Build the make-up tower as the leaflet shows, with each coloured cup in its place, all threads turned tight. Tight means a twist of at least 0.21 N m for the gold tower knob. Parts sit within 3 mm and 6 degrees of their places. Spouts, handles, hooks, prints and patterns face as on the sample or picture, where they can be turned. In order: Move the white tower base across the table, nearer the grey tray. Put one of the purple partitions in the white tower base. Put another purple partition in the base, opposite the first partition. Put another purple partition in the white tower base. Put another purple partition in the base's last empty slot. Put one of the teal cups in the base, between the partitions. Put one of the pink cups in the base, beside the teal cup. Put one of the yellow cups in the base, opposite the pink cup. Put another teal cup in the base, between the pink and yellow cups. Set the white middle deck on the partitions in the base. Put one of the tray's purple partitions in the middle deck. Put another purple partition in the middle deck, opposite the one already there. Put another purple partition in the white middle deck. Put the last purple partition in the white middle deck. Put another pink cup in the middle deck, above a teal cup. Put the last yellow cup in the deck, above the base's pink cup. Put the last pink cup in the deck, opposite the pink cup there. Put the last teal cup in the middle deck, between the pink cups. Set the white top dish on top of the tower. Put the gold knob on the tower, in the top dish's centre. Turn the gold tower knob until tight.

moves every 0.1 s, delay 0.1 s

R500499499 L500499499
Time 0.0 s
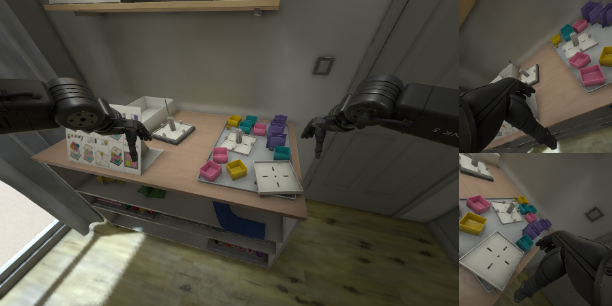C541 R565577344500600500500500600081t513490603i518589604m503590605r489590602l476588586e620537268 L436578342500600500500500400080t513510603i518411604m503410605r489410602l476412586e390519260 E500541

R499500498500500501500
R495501497499500504500
R488503495497500509500
R478505492494501517500e500501501
R468506489491503525500e500500501
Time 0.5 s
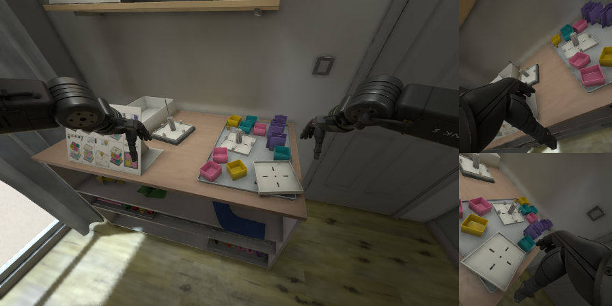C541 R562578343494600498500502600081t513490603i518589604m503590605r489590602l476588586e620537268 L436578342500600500500500400080t513510603i518411604m503410605r489410602l476412586e390519260 E500541

R458504486488505534500e501502500
R450499484485508542500e501503500
R446492483480512550500e501504500
R444481486476517557500e502505500
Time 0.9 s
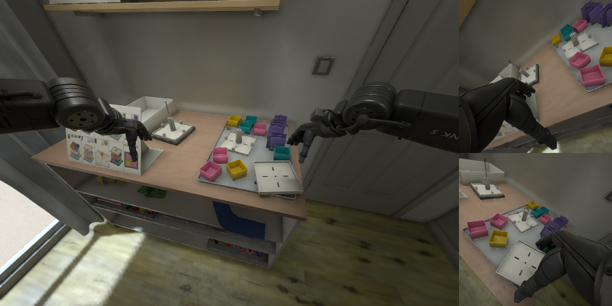C541 R548579339458590486502516599081t513490603i518589604m503590605r489590602l476588586e620538268 L436578342500600500500500400080t513510603i518411604m503410605r489410602l476412586e390519260 E500541

R448470492471523563500e502505500
R457460502466529568500e502506500
R471452516461536572500e502506500
R488448531454543575500e502506500
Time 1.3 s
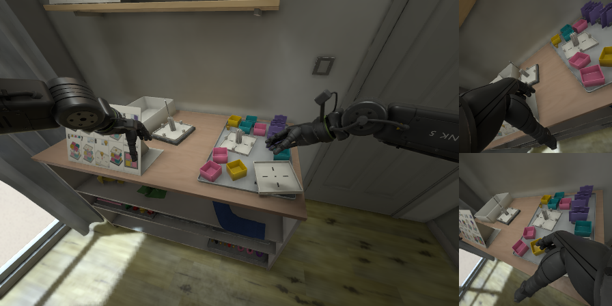C541 R529568337408536483503549587081t513490603i518589604m503590605r489590602l476588586e621539268 L436578342500600500500500400080t513510603i518411604m503410605r489410602l476412586e390519260 E500541

R506448543444549578500e500503501
R521453550434551581500
R530462549427548583500
R533475543425544584500
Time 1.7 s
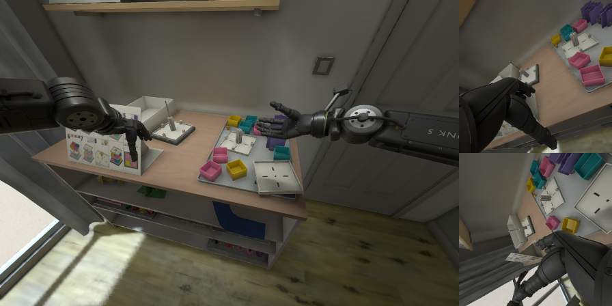C541 R530549352417459538478586545081t513490603i518589604m503590605r489590602l476588586e620538268 L436578342500600500501500400080t513510603i518411604m503410605r489410602l476412586e390519260 E500541

R533489534427541584500e493488505
R531503524430539583500e493487505
R529515515433539581500e493487504
R527524505437541579500e493488504
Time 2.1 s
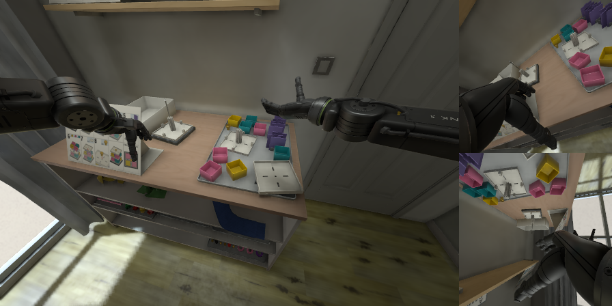C541 R543546365491473596415553507081t513490603i518589604m503590605r489590602l476588586e618535269 L436578342500600500500500400080t513510603i518411604m503410605r489410602l476412586e390519260 E500541

R528531497441544577500e495491502
R529536489445548573500e497493500
R531539482448551568500e499497499
R531539475452553561500e501499497
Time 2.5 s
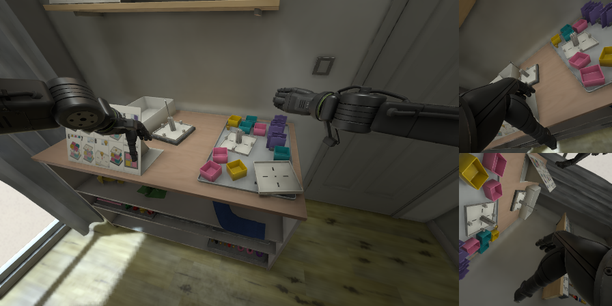C541 R554558365530548582410486541081t513490603i518589604m503590605r489590602l476588586e617533269 L436578342500600500500500400080t513510603i518411604m503410605r489410602l476412586e390519260 E500541

R528537470456553553500
R523532467461549544500
R518527467466544536500
R513521470472537528500
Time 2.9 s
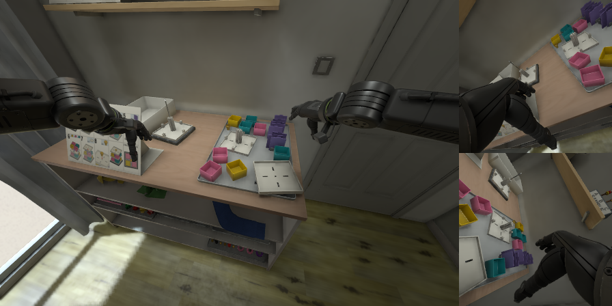C541 R562572354519593530462479590081t513490603i518589604m503590605r489590602l476588586e619534268 L436578342500600500500500400080t513510603i518411604m503410605r489410602l476412586e390519260 E500541

R508515474478529520500
R505509481484521513500
R503505488490513508500
hold
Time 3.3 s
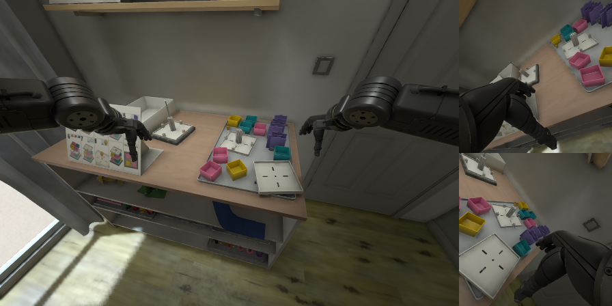C541 R565577345502600503496497600081t513490603i518589604m503590605r489590602l476588586e619535267 L436578342500600500500500400080t513510603i518411604m503410605r489410602l476412586e390519260 E500541

R500501497
R500500498
hold
hold
hold
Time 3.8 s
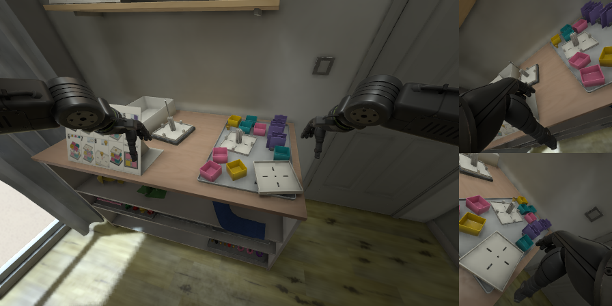C541 R565577344500600500500500600081t513490603i518589604m503590605r489590602l476588586e619535267 L436578342500600500500500400080t513510603i518411604m503410605r489410602l476412586e390519260 E500541

hold
hold
R500499498
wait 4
B504501506
B511503517
B520506532
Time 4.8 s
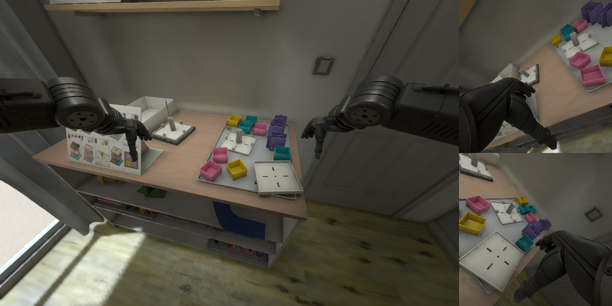C541 R565577345500600501500499600081t513490603i518589604m503590605r489590602l476588586e618535270 L436577343500600500501500400080t513510603i518411604m503410605r489410602l476412586e389519261 E500541

B528508545
R497500502 L497502502 B535511557
B541513566
B544515571
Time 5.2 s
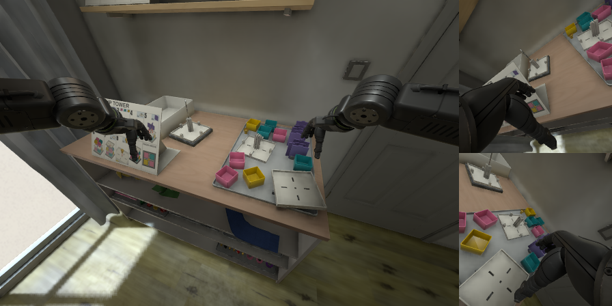C541 R565578345500600500500500600081t513490603i518589604m503590605r489590602l476588586e617535273 L435578343500600500501500400080t513510603i518411604m503410605r489410602l476412586e388519260 E500541

B546515574
B546515574
B543514571
B539513564
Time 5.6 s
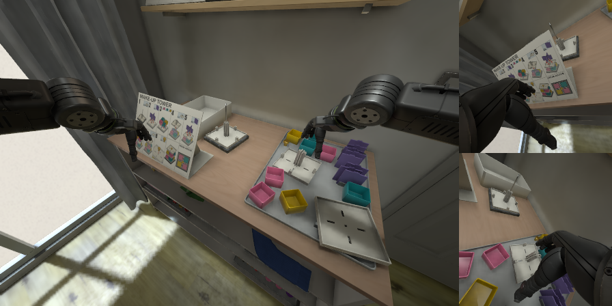C541 R565577344500600500500500600081t513490603i518589604m503590605r489590602l476588586e617535272 L436578342500600500500500400080t513510603i518411604m503410605r489410602l476412586e388519259 E500541

B534511555
B527509543
B519506530
B510502516
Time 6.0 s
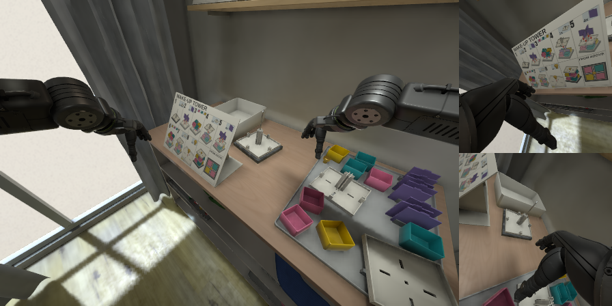C541 R565577343500600500500500600081t513490603i518589604m503590605r489590602l476588586e619535267 L436578342500600500500500400080t513510603i518411604m503410605r489410602l476412586e390519258 E500541

hold
hold
hold
hold
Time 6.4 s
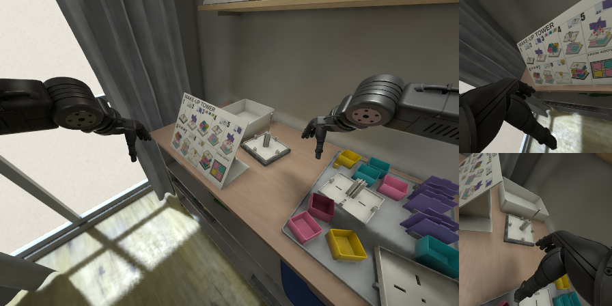C541 R565577344500600500500500600081t513490603i518589604m503590605r489590602l476588586e619535267 L436577342500600500500500400080t513510603i518411604m503410605r489410602l476412586e390519260 E500541

hold
hold
hold
hold
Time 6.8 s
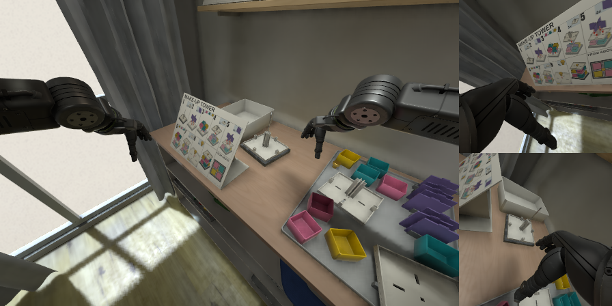C541 R565577344500600500500500600081t513490603i518589604m503590605r489590602l476588586e620535267 L436578342500600500500500400080t513510603i518411604m503410605r489410602l476412586e390519259 E500541

E497501
E479505
E449511
E416519
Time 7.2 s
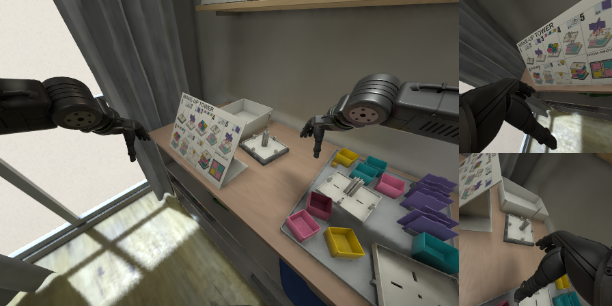C541 R560577347500600500496500600081t513490603i518589604m503590605r489590602l476588586e618534272 L431578339500600500505500400080t513510603i518411604m503410605r489410602l476412586e389518255 E497541

E392524
E386526
E400522
E432515
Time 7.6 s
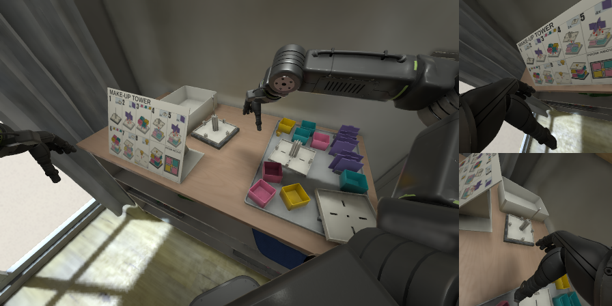C547 R505575361500600500454500589081t513490603i518589604m503590605r489590602l476588586e589533318 L391576300500600500546500411080t513510603i518411604m503410605r489410602l476412586e389517205 E472547

hold
hold
hold
hold
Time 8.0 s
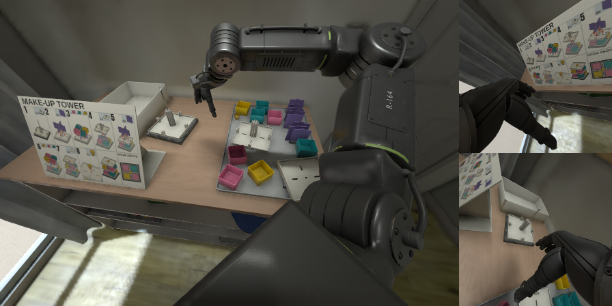C549 R482574360500600500439500579081t513490603i518589604m503590605r489590602l476588586e573532332 L381575280500600500561500421080t513510603i518411604m503410605r489410602l476412586e395516186 E462549

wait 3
Rm500498500
Ri498500500m500483498r500489501l500497502
Ri496500500m500460486r500467495l501480506
Ri496500500m501452466r501448474l505453495
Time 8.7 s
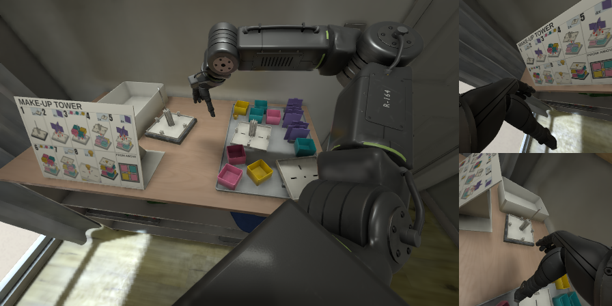C549 R482574360500600500439500579078t513490603i516589604m503572603r489578603l476583588e572532332 L381575279500600500561500421080t513510603i518411604m503410605r489410602l476412586e395516186 E462549

Ri497500500m502465461r502457457l506448471
Rm502485470r502476462l504465461
Rr501495478l501490468
Rr501499494l500500486
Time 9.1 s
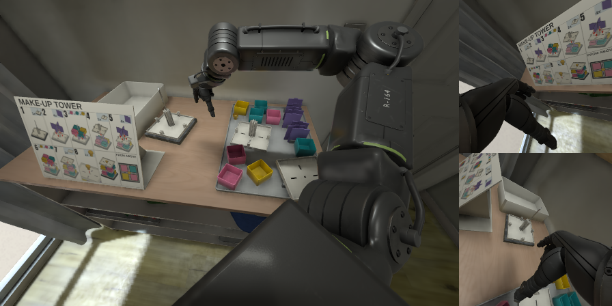C549 R482574360500600500439500579061t513489603i513589604m505537564r492534560l482532555e572532332 L381575279500600500561500421080t513510603i518411604m503410605r489410602l476412586e395516186 E462549

Rt500501500i500499500r500500495l501501495
R496500504499502501500t500506501i500494501
R489500510498505503500t500512501i500489501
R477501520497510505500t500515501i500485501
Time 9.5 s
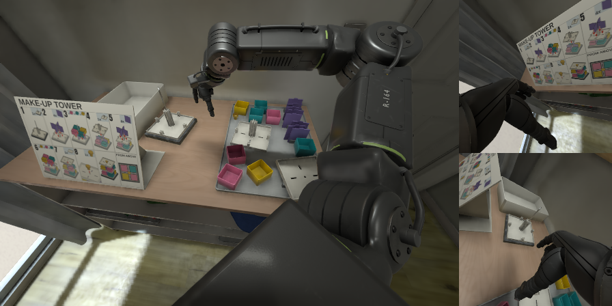C549 R481575361499600499440500580052t513495604i513583605m505537562r492534556l482533550e571532332 L381575279500600500561500421080t513510603i518411604m503410605r489410602l476412586e395516186 E462549

R466502531496515507500t500513500i500486500
R456503539496518509500t500503500i500496500e452492512
R451504543496521511500t501518499i501482499m500500498r500500499l500500499e445494512
R449503544496522511500t500504500i500498500m500499500r500499500l499500500e441496510
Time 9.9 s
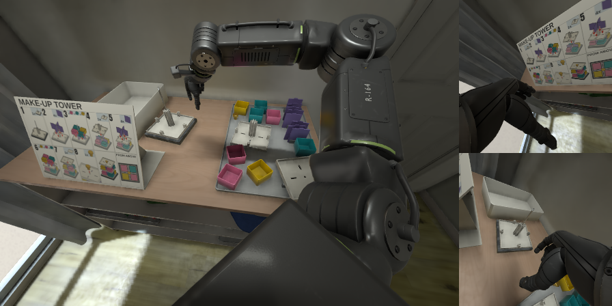C549 R468575372490599495456500590034t513507605i513570605m505537562r492534555l482533550e558529336 L381575279500600500561500421080t513510603i518411604m503410605r489410602l476412586e395516186 E462549

R450502544497523511500t501518498i501483498m500500499r500500499l500500499e439501508
R452501543498523511500t499496500i499506500m500500501r500500501l500500501e438504505
R453501541499524511500e437508502
R456501538500524510500e437510499
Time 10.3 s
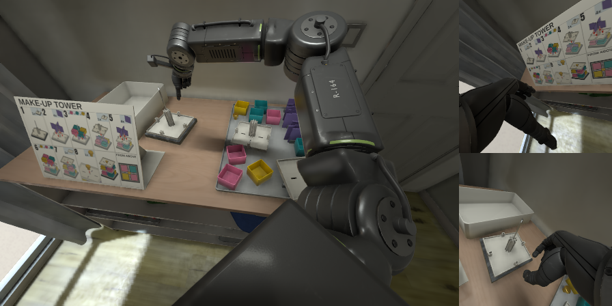C549 R452576386478597495480500598024t513514604i513565605m505537562r492534556l482533550e538530338 L381575279500600500561500421080t513510603i518411604m503410605r489410602l476412586e395516186 E462549

R458500536500524510500e437513495
R462500533501524510500e440515491
R465500530501523511500r500500499
R469499526502522511500
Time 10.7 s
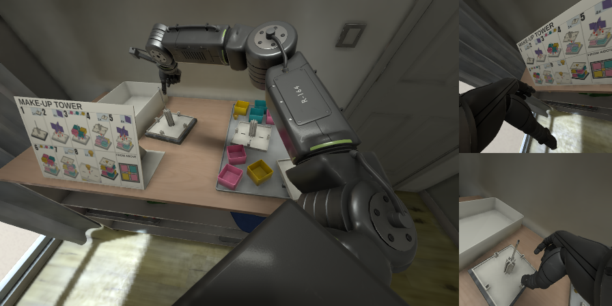C549 R439577398467594502506500600030t512510604i513569605m505537562r492534556l482533550e519534336 L381575279500600500561500421080t513510603i518411604m503410605r489410602l476412586e395516186 E462549

R473499522502521511500
R479499517503518510500
R485500511503514508500
R492500506502509505500
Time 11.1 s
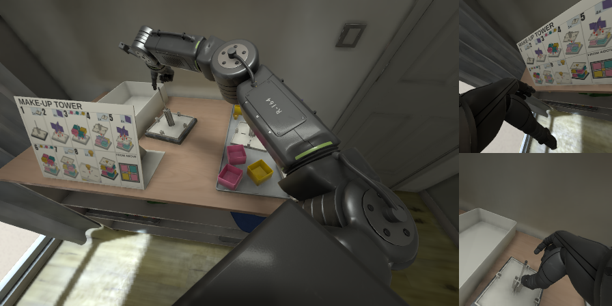C549 R431576405459590511526500596030t512510604i513569605m505537562r492534555l482533550e505540332 L381575279500600500561500421080t513510603i518411604m503410605r489410602l476412586e396516186 E462549

hold
hold
hold
hold
